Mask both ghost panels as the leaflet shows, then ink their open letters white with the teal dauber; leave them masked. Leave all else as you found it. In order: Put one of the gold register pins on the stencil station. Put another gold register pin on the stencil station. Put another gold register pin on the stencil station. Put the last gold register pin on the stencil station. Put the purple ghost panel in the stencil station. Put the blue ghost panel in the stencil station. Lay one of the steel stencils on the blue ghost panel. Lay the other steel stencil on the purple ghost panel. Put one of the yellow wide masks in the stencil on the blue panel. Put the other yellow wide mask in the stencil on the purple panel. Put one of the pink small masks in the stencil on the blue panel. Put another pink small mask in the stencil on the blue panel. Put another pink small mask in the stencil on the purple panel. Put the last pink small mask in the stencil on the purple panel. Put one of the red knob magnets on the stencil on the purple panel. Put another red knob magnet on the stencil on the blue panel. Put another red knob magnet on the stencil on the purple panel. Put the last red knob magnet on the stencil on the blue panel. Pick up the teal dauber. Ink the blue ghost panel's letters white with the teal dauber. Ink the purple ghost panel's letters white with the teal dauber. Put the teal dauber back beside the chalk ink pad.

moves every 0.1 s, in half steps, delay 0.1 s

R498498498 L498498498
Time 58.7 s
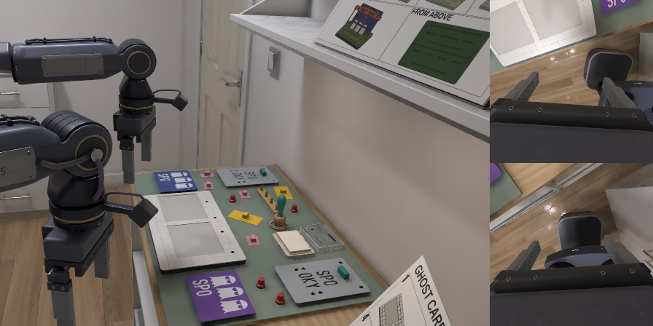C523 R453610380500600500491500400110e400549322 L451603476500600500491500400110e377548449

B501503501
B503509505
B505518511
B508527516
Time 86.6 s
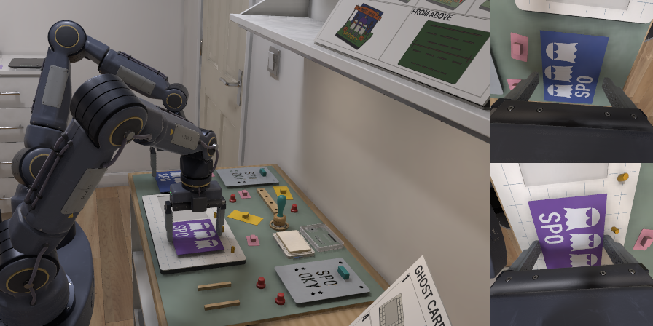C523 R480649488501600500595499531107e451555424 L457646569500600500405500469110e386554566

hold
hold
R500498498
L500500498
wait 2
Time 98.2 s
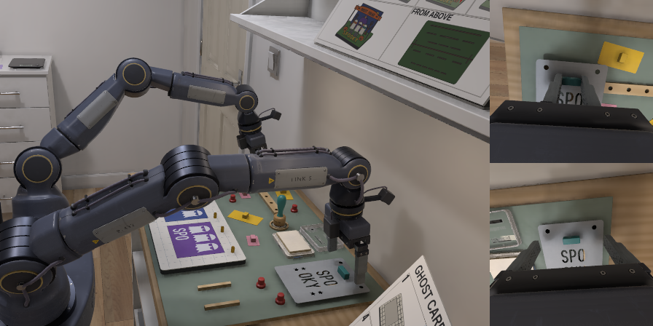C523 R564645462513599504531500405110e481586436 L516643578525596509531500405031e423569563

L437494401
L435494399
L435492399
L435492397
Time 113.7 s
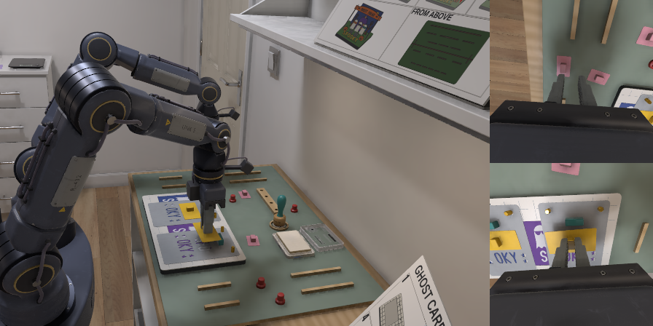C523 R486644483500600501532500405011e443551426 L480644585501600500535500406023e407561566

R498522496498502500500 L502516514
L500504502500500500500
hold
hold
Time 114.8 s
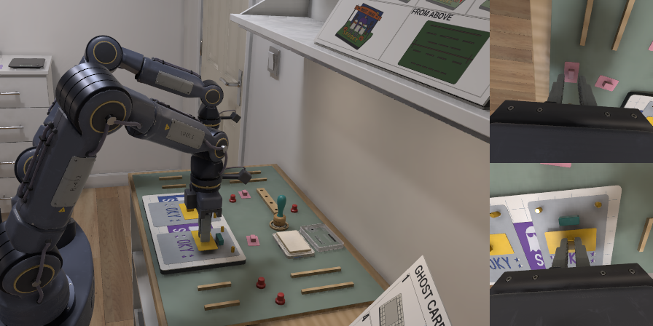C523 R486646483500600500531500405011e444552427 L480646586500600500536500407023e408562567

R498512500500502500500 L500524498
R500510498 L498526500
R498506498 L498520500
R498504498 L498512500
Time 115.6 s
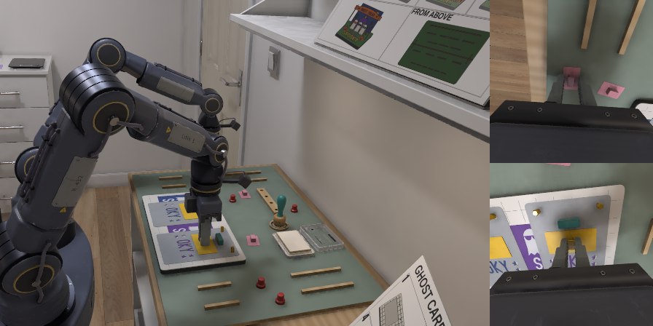C523 R486649483500600500530500405011e445552428 L480653586500600500536500407023e410563568

R498500500500500500512 L498498498500500500485
hold
hold
R498500498 L500498500
hold
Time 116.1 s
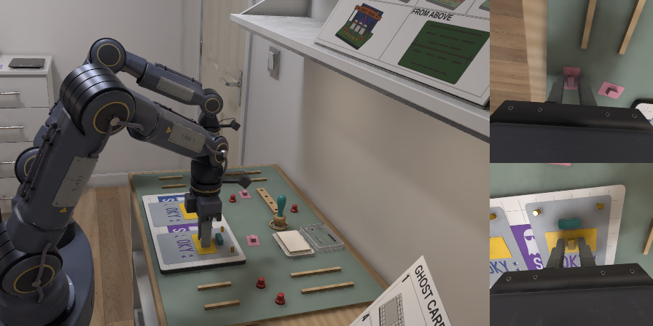C523 R486649483500600500530500405023e445552428 L480653586500600500536500407017e410563568

hold
hold
L498500498502500500496
L498500498502500500504
L498500498500500500500
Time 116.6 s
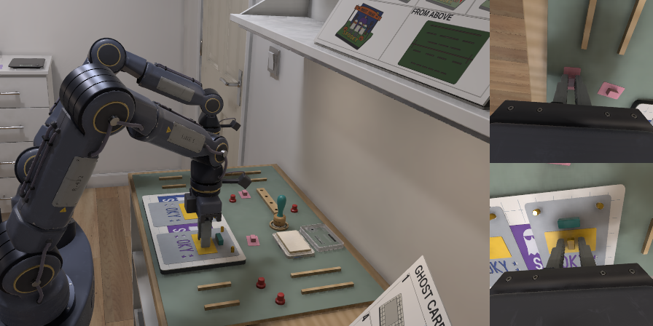C523 R486649483500600500530500405023e445552428 L480653586500600500536500407011e410563568

hold
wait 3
R498478500500498500500 L498478498
R502460500500490500500 L496456494
R520464506500468500500 L486448464
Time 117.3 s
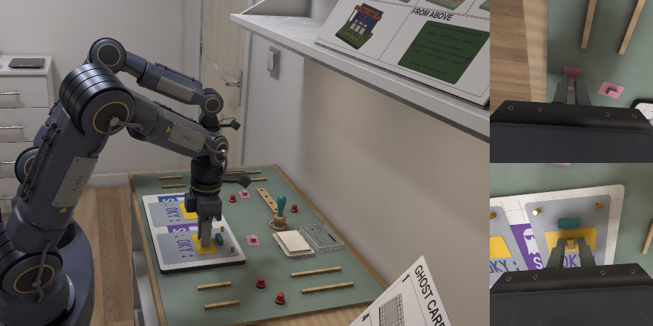C523 R486648483500600499531500405023e445552428 L480651586500600500536500407011e410563568

R538480514500446500500 L475456430500502500500e464472482
R548492520500434500500e544522510 L465472404500504500500
R552500520502432500500 L461490392
R554502520502430500500 L459498386500502500500
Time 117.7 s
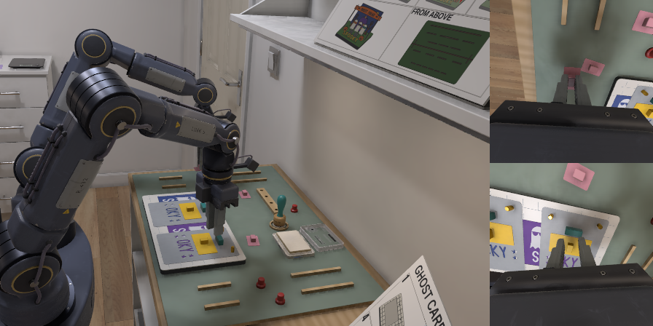C523 R493642486500600499562500421023e449554428 L475642573500600500534500406011e402557564

R552502520500430498500 L457500386500504500500
R554504522500428498500 L457498384
R552504522500430500500 L457498388498502502500
R548506518500436500500 L463502398498502502500
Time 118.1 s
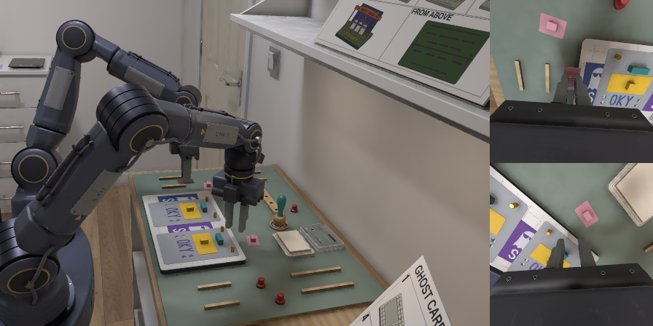C523 R505643491500600500594500465023e459561432 L466642548501600501532501405011e395552557

R542510516500442498500 L467508408
R528512510502456498500 L477518436500502500500
R512512506502472498500 L486522468
R504506502500486500500 L492516488
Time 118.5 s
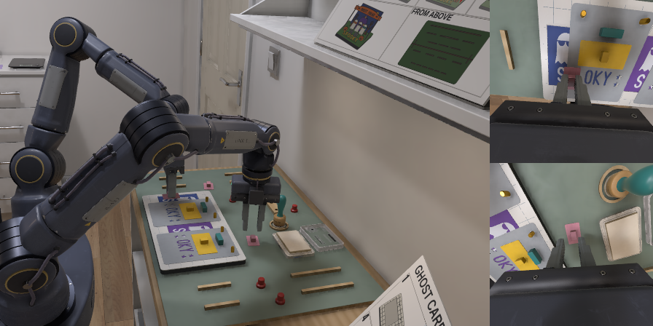C523 R514645495500600500600500506023e466567435 L460645529500600501531501405011e394550554

hold
hold
R498498500
hold
hold
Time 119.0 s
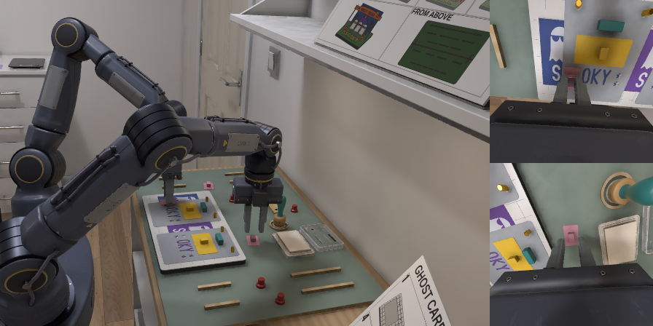C523 R515646495500600500599500512023e467568436 L459647528500600501531501405011e395550553

hold
L500498500
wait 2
L498500500
hold
L498502500
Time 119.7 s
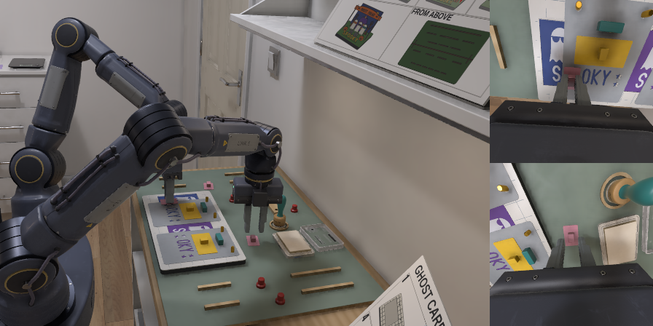C523 R515646495500600500599500512023e467568436 L459647528500600501531501405011e395550553

L496506498
L496508498
L498508500
L498506500
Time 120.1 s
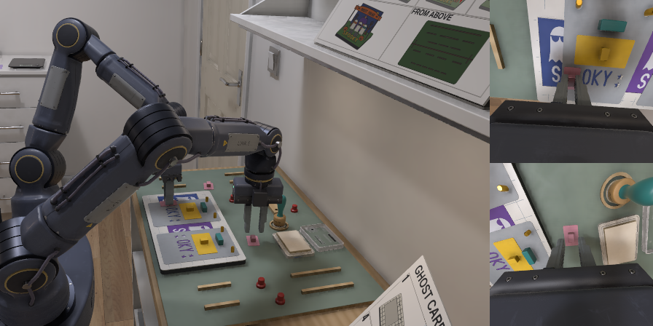C523 R515646495500600500599500512023e467568436 L459648528500600501531501405011e396550553

hold
L498500498
hold
hold
L498500500500500500512
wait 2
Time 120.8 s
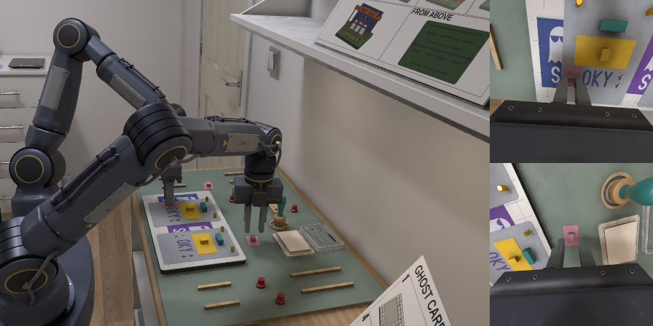C523 R515646495500600500599500512023e467568436 L459649528500600501531501405011e396550553

hold
hold
hold
L498480500500500500506
L502462504500502500500
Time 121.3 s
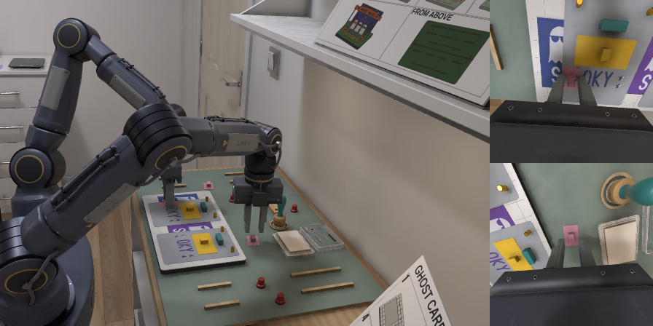C523 R515646495500600500599500512023e467568436 L459649528500600501531501405029e396550553

L520464532500506500500
L539476564500510500500
L551490584500510500500
L555498592500512500500
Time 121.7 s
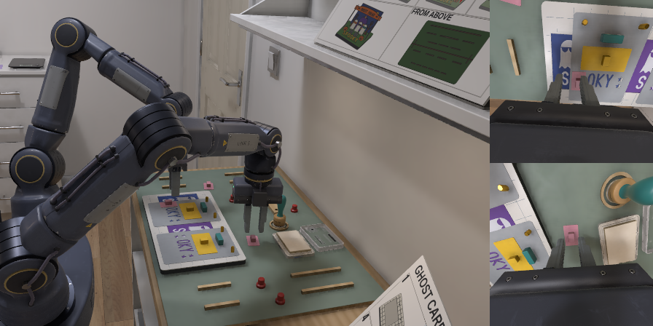C523 R515646495500600500599500512023e467568436 L465642538500600500526500403029e397551556

L555500592500512500500
L553502592500512498500
L547506580500510498500
L541508568500510500500
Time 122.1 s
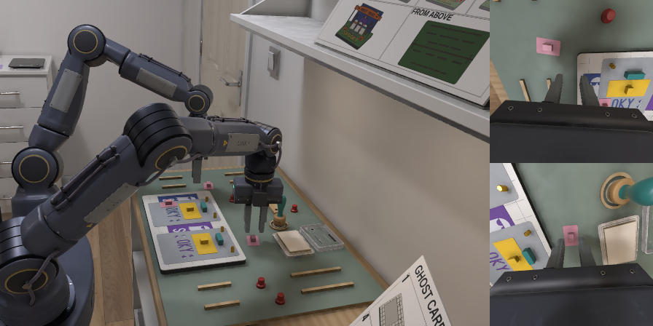C523 R515646495500600500599500512023e467568436 L476643556500600500518500402029e403555560

L528514544
L514520524502504498500
L506514510
hold
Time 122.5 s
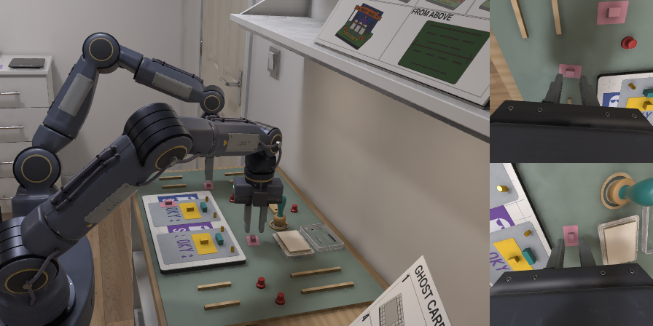C523 R515646495500600500599500512023e467568436 L483646567500600500512500401029e409560563

L498498498
hold
L498500498
L498510498
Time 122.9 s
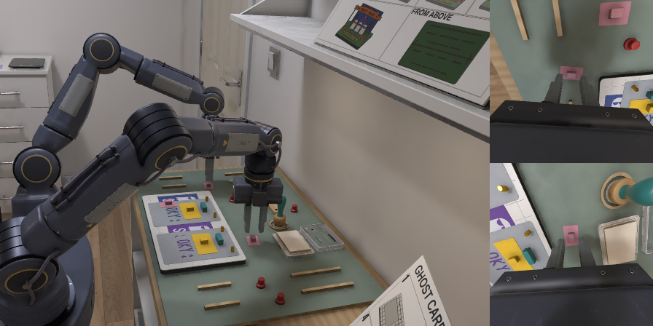C523 R515646495500600500599500512023e467568436 L483647567500600500512500401029e409560563

L498522498
L498524498
L498520498
L498512500
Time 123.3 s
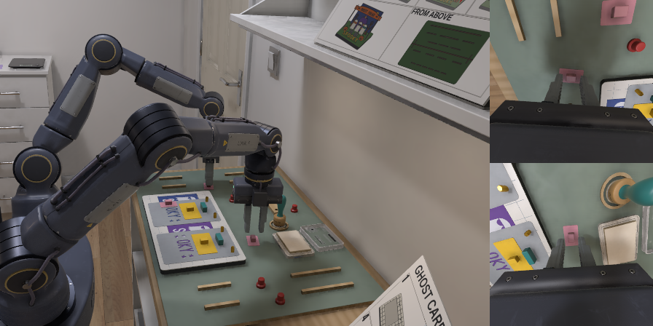C523 R515646495500600500599500512023e467568436 L483650567500600500512500401029e410561564

L498506500
hold
hold
hold
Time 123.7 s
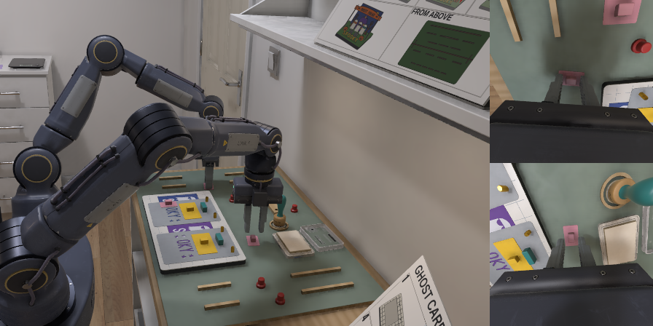C523 R515646495500600500599500512023e467568436 L483653567500600500513500401029e411561564

L500498498500500500483
hold
hold
hold
hold
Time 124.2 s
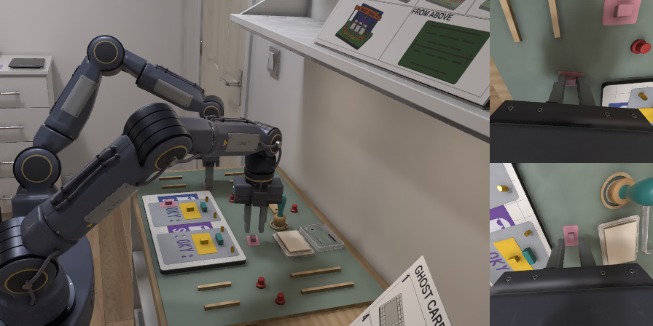C523 R515646495500600500599500512023e467568436 L483653567500600500513500401017e411561564

hold
hold
L498498500500500500493
L498498500500500500504
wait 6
L498476498
L496454492500506500500
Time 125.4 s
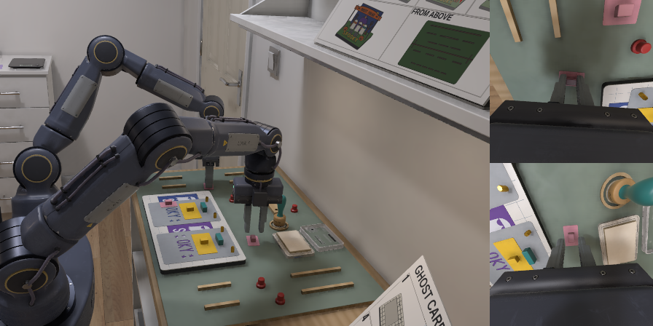C523 R515646495500600500599500512023e467568436 L483652567500600500513500401017e411561564

L486448462500528500500
L477460426500550500500
L471476402500564500500
L467490390500570500500
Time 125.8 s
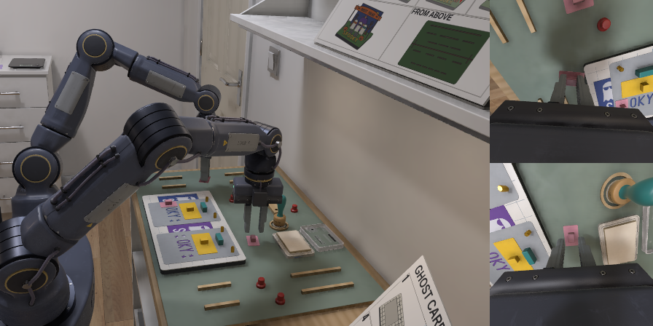C523 R515646495500600500599500512023e467568436 L478642553500600500479500402017e405556561

L467498386500570500500
L467498386500572500500
L465500384500574502500e510500490
L465500386500572502500
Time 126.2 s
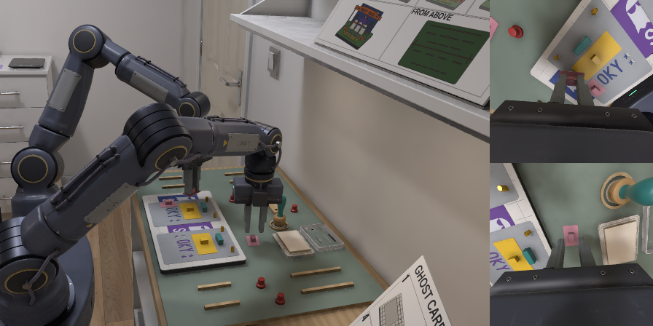C523 R515646495500600500599500512023e467568436 L471642527500600501430501428017e405555557

L469504398498564500500
L473508406498558500500
L481516434500544500500
L488522464500528500500
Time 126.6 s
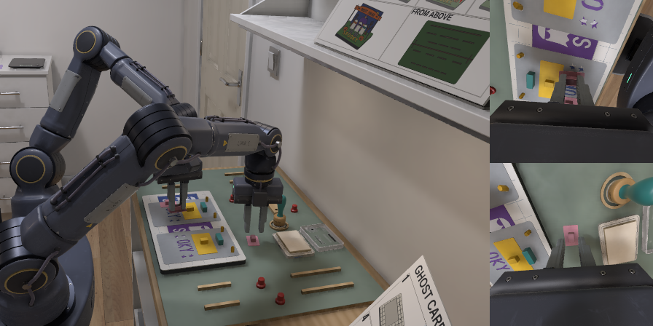C523 R515646495500600500599500512023e467568436 L466644509500600500408500461017e408555554

L494516488498514500500
hold
hold
hold
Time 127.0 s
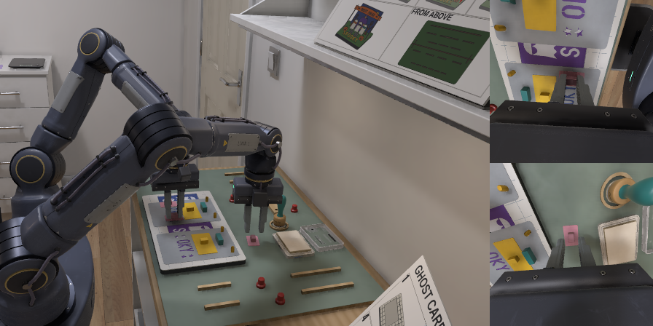C523 R515646495500600500599500512023e467568436 L465646507500600500405500470017e411556553

R498512500 L500504498500498500500
R498524500500500498500 L500510498
R498526500 L500510500
R498520500 L498506500
